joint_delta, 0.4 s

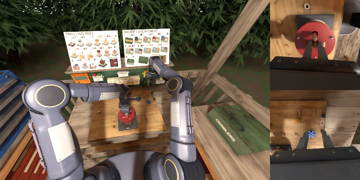R joints 1 57 8 39 -27 87 1, 656 -240 184, 0 0 -100, 9 -100 0, 38. L joints -22 40 14 100 -30 58 -42, 416 2 138, 0 0 -100, -100 10 0, 16. Torso joints 566. Base. Camera 55 -12 723, 71 -10 -70, -14 -99 0

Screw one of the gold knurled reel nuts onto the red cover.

L500494500500503505502515 B500500500
